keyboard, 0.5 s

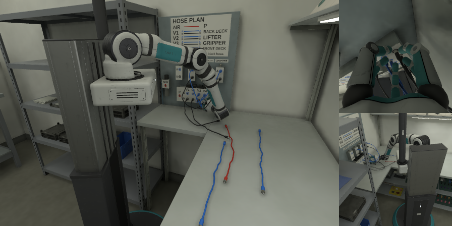R 265 440 1290, -17 6 98, -98 8 -17, 37, tips 0 -27 146, 24 -8 147, 16 21 147, -16 21 146, -25 -8 147. Base. Camera 530, -1 37 93, 100 2 0

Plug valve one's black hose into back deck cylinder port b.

> a11 f1 w2 x10 thumb 0 6 0 index -5 2 1 middle -3 -5 0 ring 4 -4 0 little 5 2 0
